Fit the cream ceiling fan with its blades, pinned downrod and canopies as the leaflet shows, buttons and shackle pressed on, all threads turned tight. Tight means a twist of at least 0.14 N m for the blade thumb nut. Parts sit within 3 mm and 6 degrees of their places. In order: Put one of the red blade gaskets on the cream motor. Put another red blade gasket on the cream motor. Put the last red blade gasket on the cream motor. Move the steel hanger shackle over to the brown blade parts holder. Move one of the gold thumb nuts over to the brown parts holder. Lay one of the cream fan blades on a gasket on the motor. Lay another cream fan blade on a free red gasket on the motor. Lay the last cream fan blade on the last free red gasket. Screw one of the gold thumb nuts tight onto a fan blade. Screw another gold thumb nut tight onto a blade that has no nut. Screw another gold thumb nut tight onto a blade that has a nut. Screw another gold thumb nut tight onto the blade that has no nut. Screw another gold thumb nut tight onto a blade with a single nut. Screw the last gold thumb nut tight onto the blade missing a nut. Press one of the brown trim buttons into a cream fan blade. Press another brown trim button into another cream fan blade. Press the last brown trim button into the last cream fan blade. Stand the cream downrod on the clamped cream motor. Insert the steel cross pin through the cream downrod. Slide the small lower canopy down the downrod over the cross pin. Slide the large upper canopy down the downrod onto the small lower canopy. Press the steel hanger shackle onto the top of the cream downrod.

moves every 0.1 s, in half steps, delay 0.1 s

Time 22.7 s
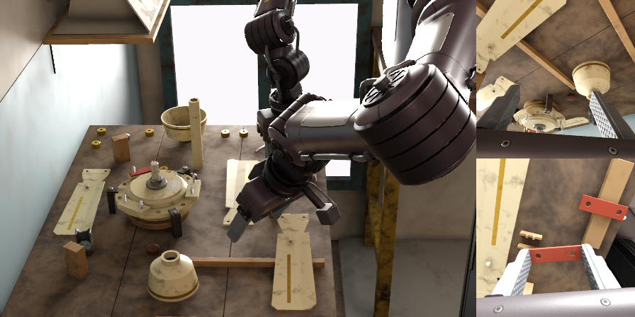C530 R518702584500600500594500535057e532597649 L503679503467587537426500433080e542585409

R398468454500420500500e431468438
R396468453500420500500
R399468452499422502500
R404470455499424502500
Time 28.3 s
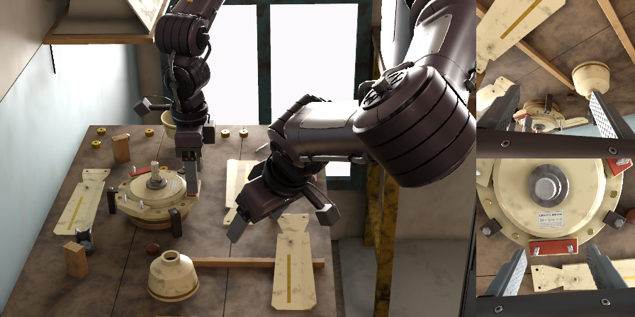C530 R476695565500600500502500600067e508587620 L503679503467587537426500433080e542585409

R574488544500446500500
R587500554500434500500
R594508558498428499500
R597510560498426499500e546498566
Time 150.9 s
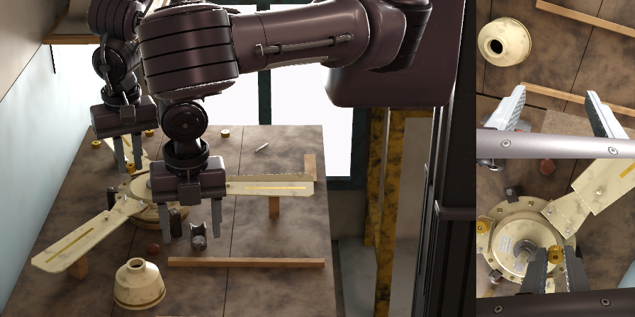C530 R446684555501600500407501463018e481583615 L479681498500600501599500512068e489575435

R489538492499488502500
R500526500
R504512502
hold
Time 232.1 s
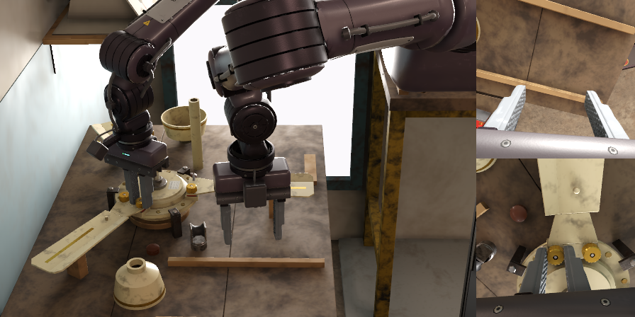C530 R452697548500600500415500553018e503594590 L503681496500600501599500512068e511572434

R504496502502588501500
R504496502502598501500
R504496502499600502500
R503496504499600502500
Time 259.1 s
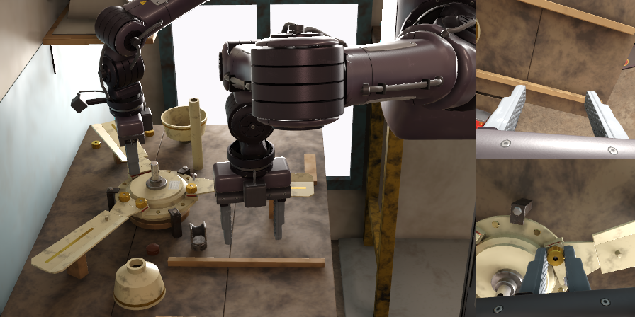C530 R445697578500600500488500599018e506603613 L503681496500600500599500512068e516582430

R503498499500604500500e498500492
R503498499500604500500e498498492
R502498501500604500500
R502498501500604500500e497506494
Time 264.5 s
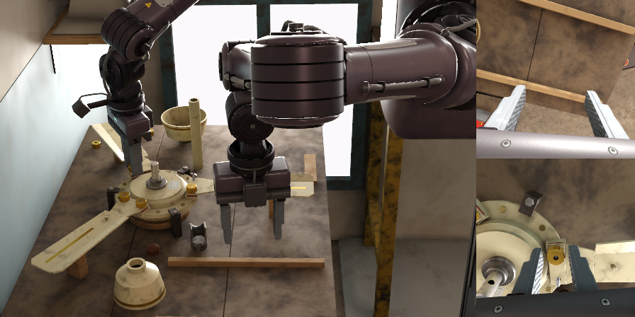C530 R445697579500600500445500583028e505593610 L503681496500600501599500512068e516582430

R502498501500400500500e498500495
R503496499500400500500e498510499
R504498502500400500500
R504500502498402499481
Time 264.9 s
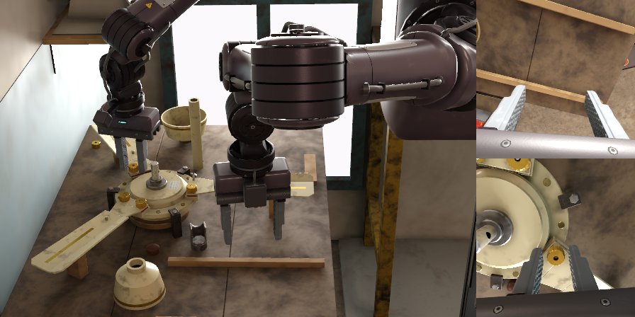C530 R445696578500600501402500520028e505594610 L503681496500600501599500512068e516582430

R504498500498418499500
R503498499500440500500
R502498501500468500500
R502498501500490500500
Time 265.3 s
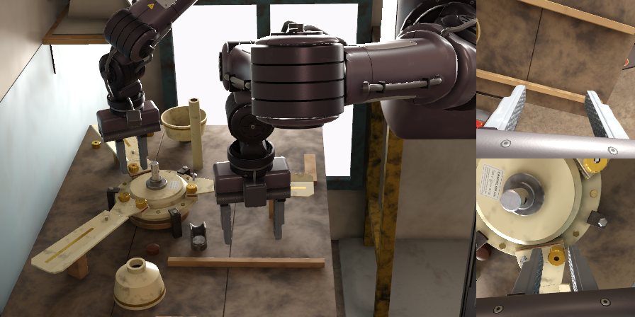C530 R445697579500600500409500459028e505590608 L503681496500600501599500512068e516582430

hold
hold
hold
hold
R504498502500524500500
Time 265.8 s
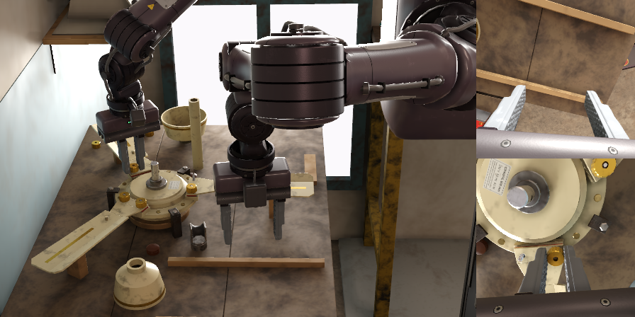C530 R445696578500600500411500455018e505590608 L503681496500600501599500512068e516582430

R504498502500550500500
R504498502500574500500
R504498502500592500500
R505498503502600501500
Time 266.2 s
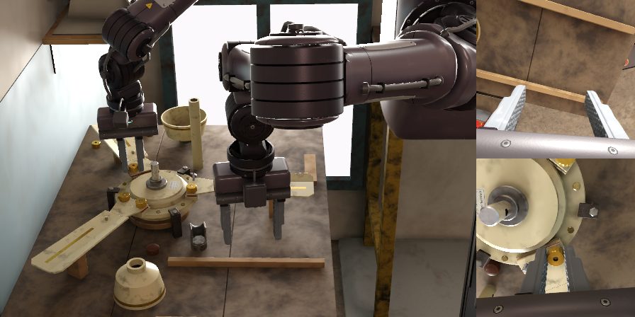C530 R445696578500600500400500498018e505592610 L503681496500600501599500512068e516582430

R505498503502600501500
R505498503500602500500
R505498503500602500500
R505498503500600500500
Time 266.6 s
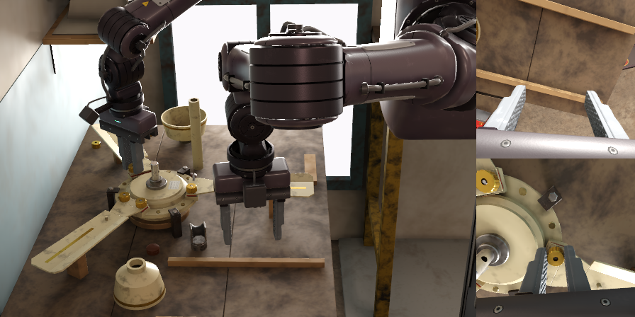C530 R445697578500600500427500569018e505598612 L502681496500600501599500512068e516582430

R505498503500600500500
R505498503500602500500e496514495
R506498501500602500500
R506498501500600500500e495502493
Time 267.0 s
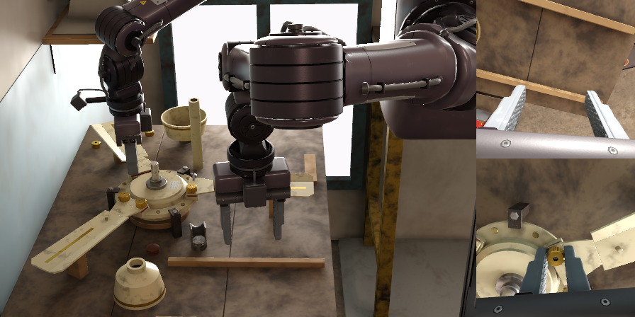C530 R445697578500600500497500600018e506602614 L503681496500600501599500512068e516582430

R506498501500600500500
R506498501500600500500e498502492
R506498501500602500500e495496488 Le497504501
R506498501500602500500
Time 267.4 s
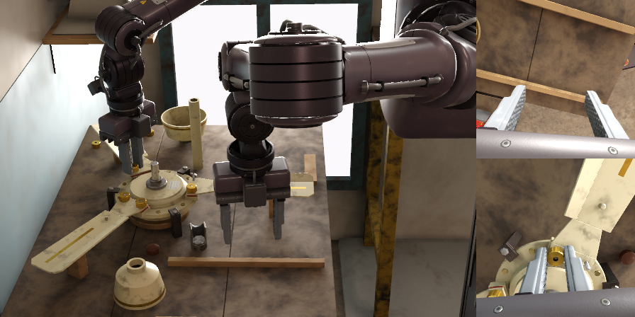C530 R445697579500600500568500574018e506602614 L502680496500600501599500512068e516582430

R506498501500600500500e496502491
R504498500500600500500 Le498500504
R504498500500600500500e499500490
R504498500500600500500e495492488
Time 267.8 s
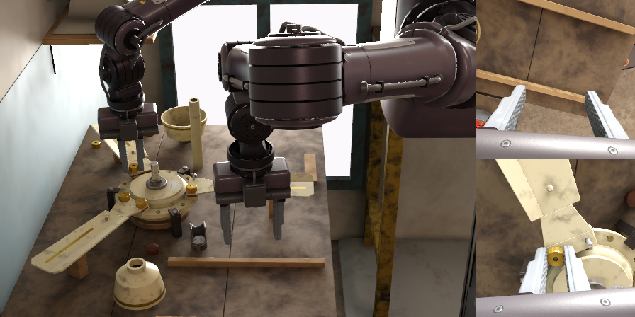C530 R445697579500600500600500504018e506603614 L503681496500600500599500512068e516582430

R504498500500600500500
R504498500500602500500e498504492
R504498500500602500500e499498490
R504498500500600500500e496502491
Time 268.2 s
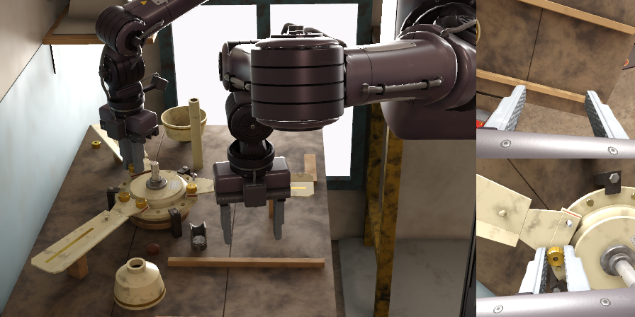C530 R445697579500600500574500433018e506602614 L503681496500600501599500512068e516582430

R504498500500602500500e498502492
R504498502500602500500e498502492
R504498502500598500510e496500491
R504498502500580500500
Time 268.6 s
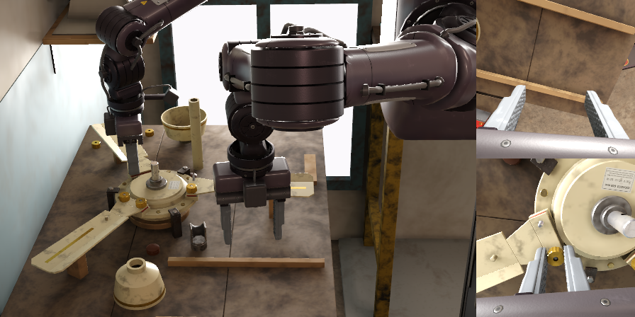C530 R445697578500600500506500400018e506602614 L503681496500600501599500512068e516583430

R504498502500560500500
R504498502500534500500
hold
hold
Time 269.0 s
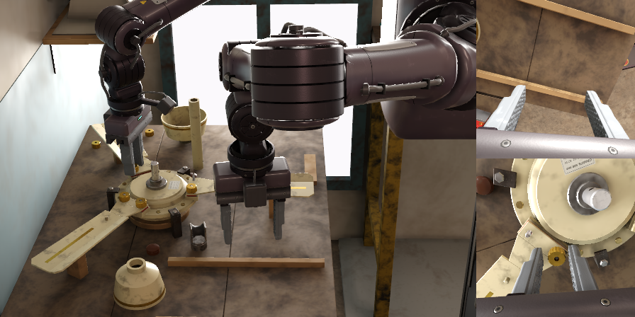C530 R445697579500600500468500405028e506603614 L503681496500600501599500512068e516582430

hold
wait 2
R502498501500476500500
R502498501500450500500
R503498499500426500500e497480489
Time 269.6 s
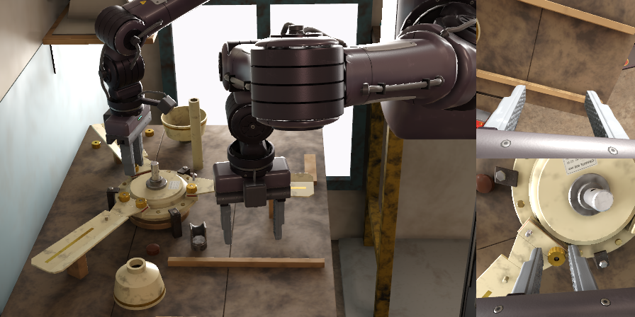C530 R445697579500600500471500404028e506603614 L503681496500600501599500512068e516582430

R503498499499408502500 Le498502504
R504496502500400500500
R502496501500398500500
R504502502500400500500
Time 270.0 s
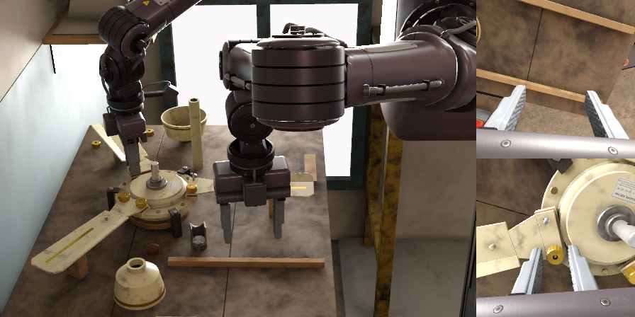C530 R445696578500600500541500409028e505597612 L502680496499600501599500512068e517582430

R502498501500400500500
R504498502500400500500e498494492
R504498502498400499500e498504492
R504500502498398499500e498502492
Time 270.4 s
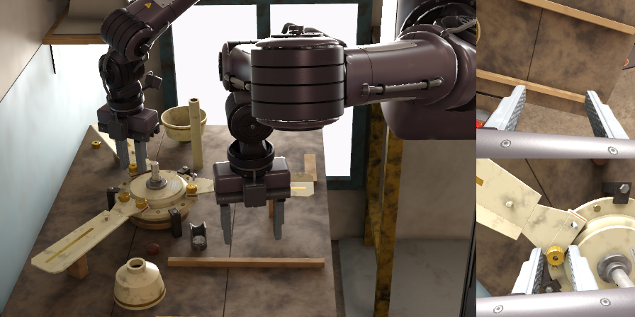C530 R445697578500600500589500455028e505594610 L503681496500600501599500512068e516582430

R504500500500398500500e498504492
R503498499499398502500e498510495
R502498501499400502500
R504498502500400500500e498500492
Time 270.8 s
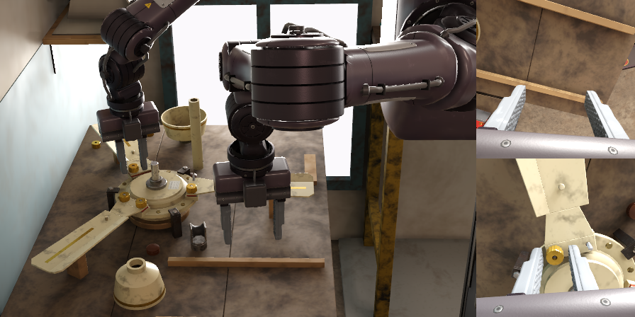C530 R445697578501600500592500540028e505594610 L503681496500600501599500512068e516583430

R504498500500398500500e498506492
R502498501500398500500e497508496
R501498503500400500500
R504500502500400500500e498502492
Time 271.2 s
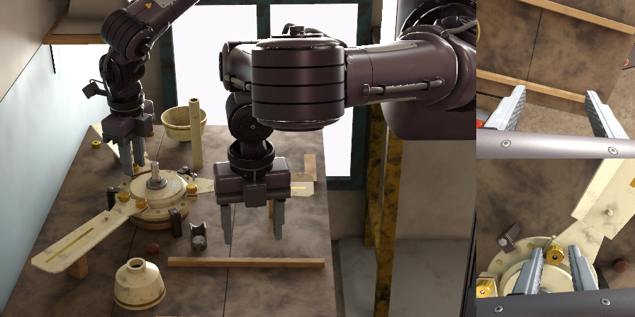C530 R445696578500600500537500593028e505594610 L503681496500600501599500512068e516582430

R504498500500398500500e498508499
R502498501498398499500e498506499
R502498501498400499500e498504492
R504498502500400500500e498502495
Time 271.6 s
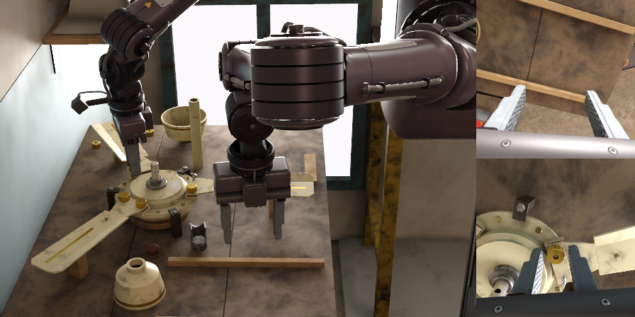C530 R445696578500600500470500596028e505594610 L503681496500600501599500512068e516582430

R503498499499398502500e498502495
R502500501500398500500e497506496
R504498502500400500500
R504498502500400500500e498504495
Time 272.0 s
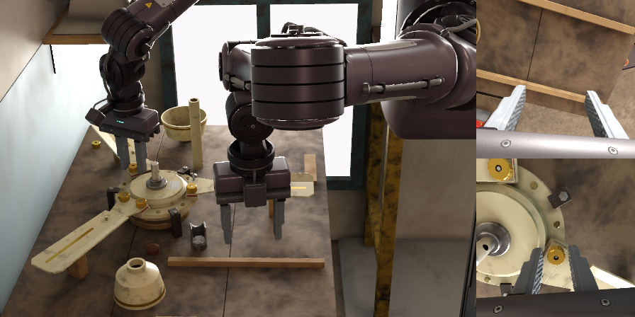C530 R445696578500600500412500547028e505594610 L503681496500600501599500512068e516582430

R503498499498402499481
R504500500498418499500
R502498501500438500500
R502498501500466500500
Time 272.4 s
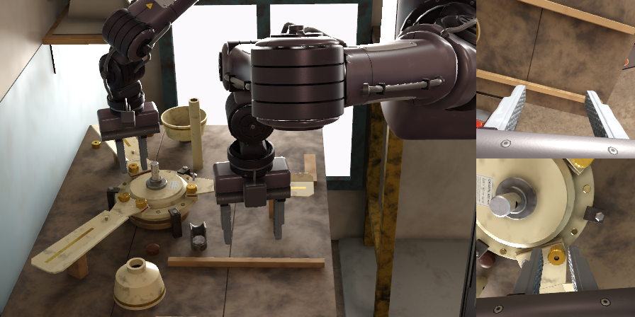C530 R445697579500600500405500469027e505592610 L503681496500600501599500512068e516582430

hold
R504498502
hold
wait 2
R504498502500524500500
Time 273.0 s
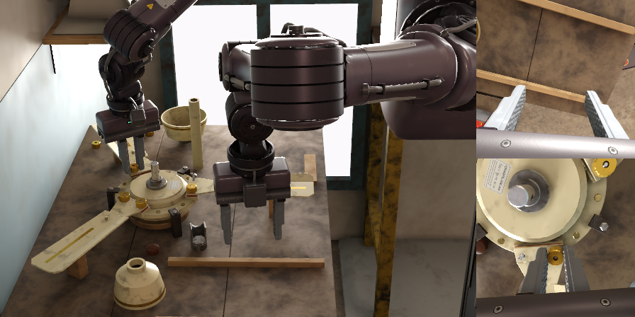C530 R445697578500600500411500455017e505591609 L503681496500600501599500512068e516582430

R504498502500552500500
R504498502500576500500
R504498502502592501500
R504498502502598501500
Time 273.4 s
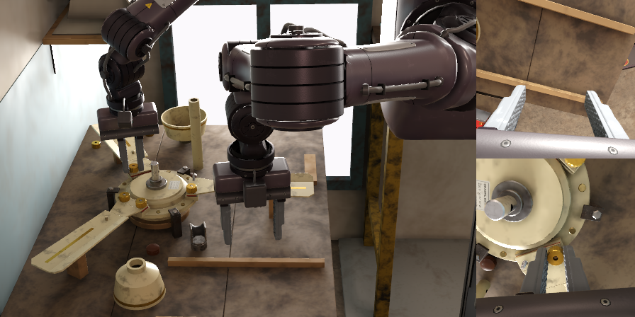C530 R445697578500600500401500489017e505593610 L503681496500600501599500512068e516582430

R504498502500600500500
R504498502500602500500
R504498502500602500500
R504498502500600500500
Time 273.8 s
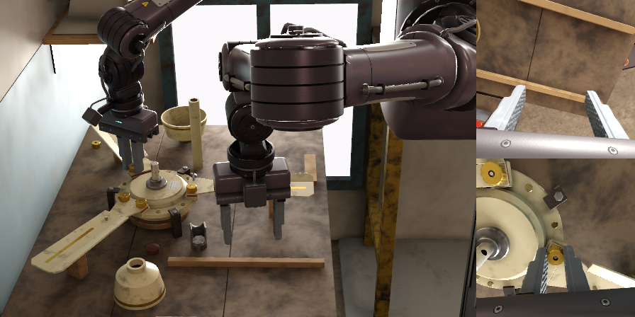C530 R445697578500600500421500561017e505599612 L503681496500600501599500512068e516582430

R505498503500600500500e496516498
R505498503500602500500
R506498501500602500500e498502495
R504498500500600500500
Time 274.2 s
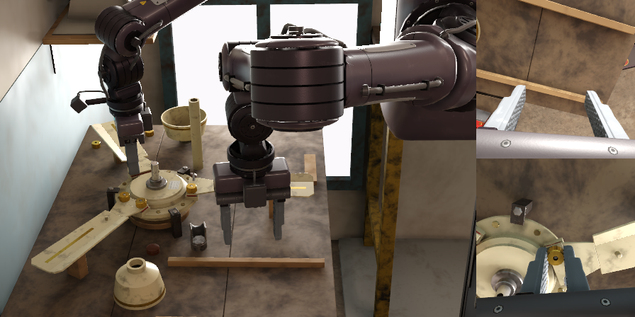C530 R445697578500600500477500597017e506603614 L503681496500600501599500512068e517583430

R504498500500600500500e496500491
R504498500500602500500e496498491
R504498500501600498500e498502487
R504498500501600498500e496500486
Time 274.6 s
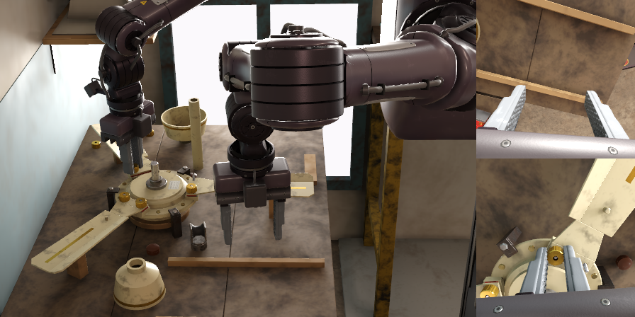C530 R445697579500600499561500580017e506602614 L503681496500600501599500512068e516582430

R504498500502602501500
R504498500502602501500e499502493
R504498500500600500500e496498491
R504498500500600500500e499504493
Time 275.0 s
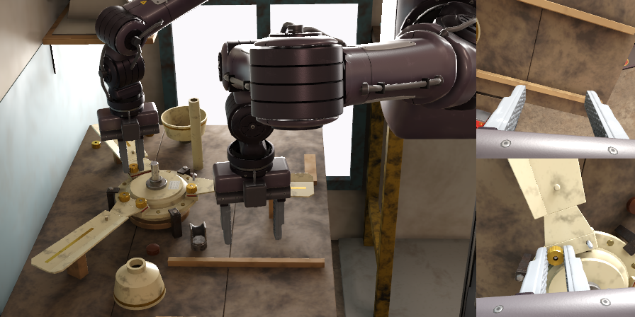C530 R445697579500600500597500524017e506602614 L503681496500600501599500512068e516582430

R504498500500602500500e496500491
R504498500500602500500
R504498500500600500500e498502492
R504498500500600500500e499496490
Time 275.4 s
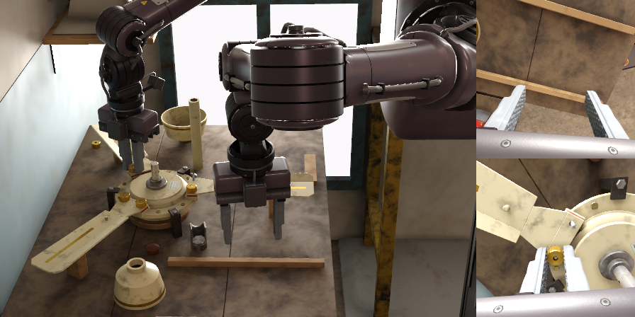C530 R445697579500600500580500441017e506603614 L503681496500600501599500512068e516582430

R504498502500602500500
R504498502500602500500e498502492
R504498502500598500510
R504498502500582500500
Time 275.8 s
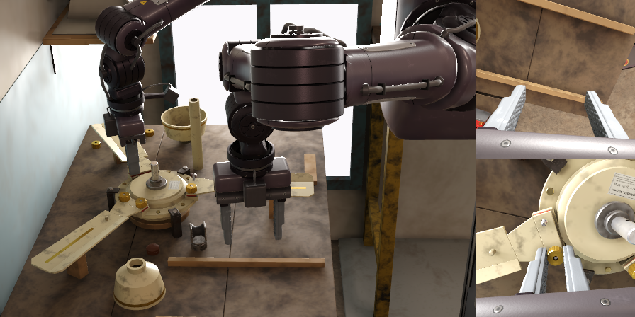C530 R445697578500600500516500401017e506602614 L503681496500600501599500512068e516582430

R504496502500560500500
R504498502500532500500
R504500500500510500500
R503498499
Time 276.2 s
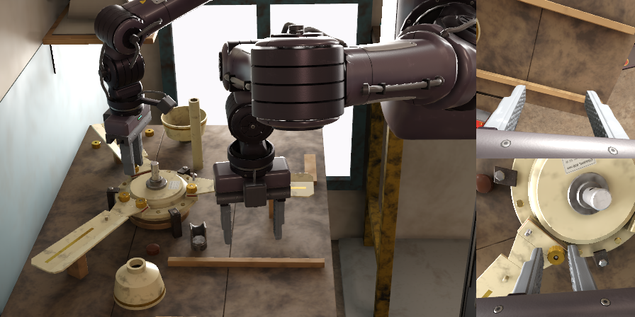C530 R445697579500600500469500405027e506605614 L503681496500600501599500512068e516582430

hold
hold
hold
R504498502500476500500
R504498502500450500500e497484489
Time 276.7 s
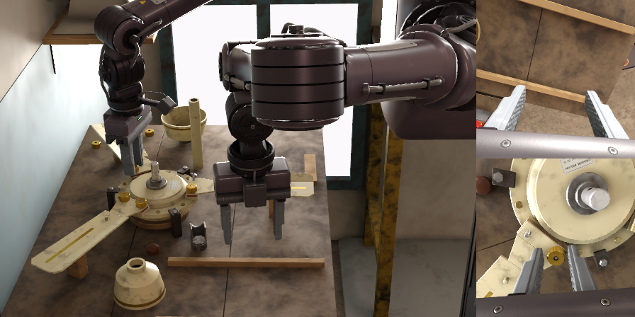C530 R445697579500600500469500405027e506605614 L503681496500600501599500512068e516582430

R503498499500426500500
R503498499500408500500
R503500499498400499500
R504498502498398499500
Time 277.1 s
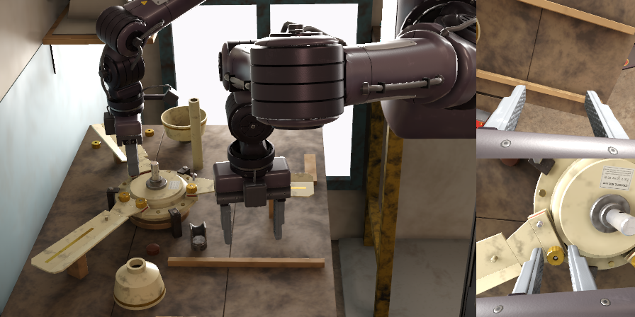C530 R445697578500600500522500402027e505601613 L503681496500600501599500512068e516582430

R503498504500400500500e495480488
R504498502499400502500
R503498499500398500500
R502498501500398500500
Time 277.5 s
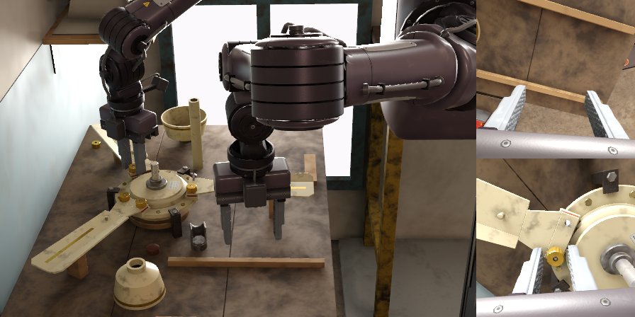C530 R445697579500600500584500446027e505596612 L503681496500600500599500512068e516582430

R502498501500400500500e497496489
R504498502500400500500
R504500502500398500500e498504492
R504498500500400500500e498508495
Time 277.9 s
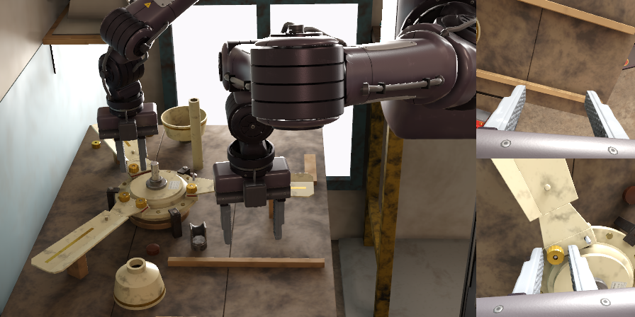C530 R445696579501600500598499521027e505593610 L503681496500600501599500512068e516582430

R504498502498400499500e498502495
R502498501498400499500e497504496
R502498501499398502500e498504495
R504500502499398502500e499506497
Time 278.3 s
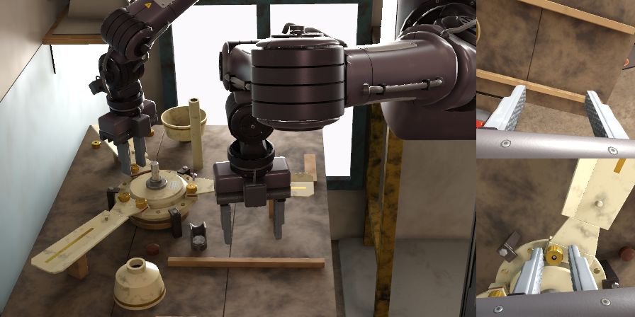C530 R445696579501600500555500584027e505594610 L503681496500600501599500512068e516582430

R504498502500398500500e498506492
R502498501500400500500e497504489
R503500499500400500500e497506496
R504500500500400500500e498508492
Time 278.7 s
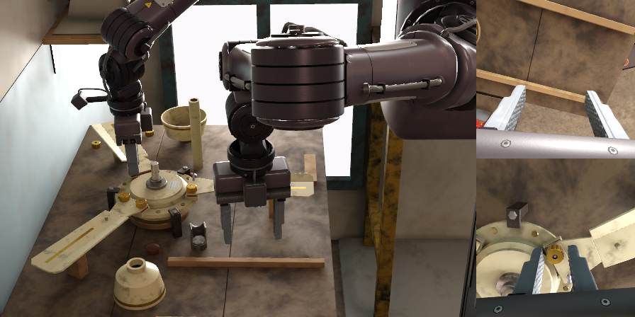C530 R445696579500600500480500598027e505593610 L503681496500600501599500512068e516582430

R504498502500398500500
R502498501498398499500e498504492
R503498499498398499500e498512499
R504498502500400500500
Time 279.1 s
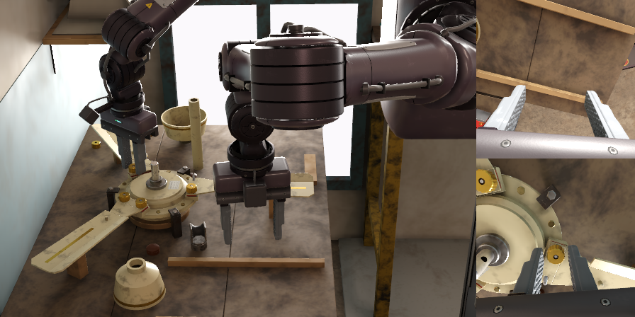C530 R445696578500600500417500555027e505593610 L503681496500600501599500512068e516582430

R504498502500400500500e498500492
R503498499500402500482
R502500501500418500500
R502498501500440500500
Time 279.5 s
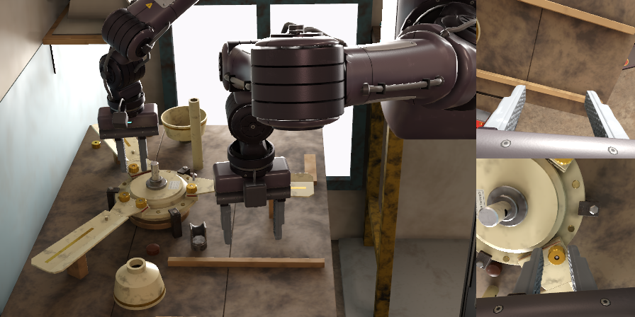C530 R445697579500600500402500482027e505592610 L503681496500600501599500512068e516582430

R504498502500468500500
R504498502500490500500
hold
hold
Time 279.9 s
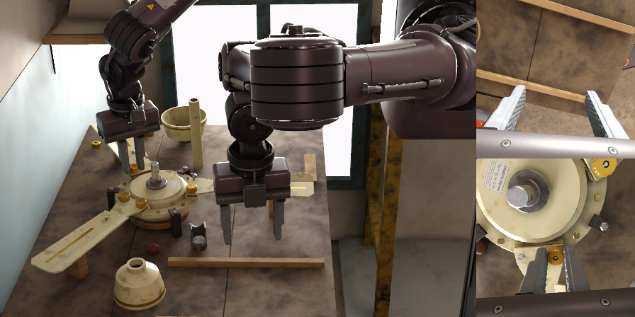C530 R445697578500600501411500455018e505590608 L503681496500600501599500512068e516582430

hold
hold
R504498502500524500500
R504498502500550500500
R504498502500574500500
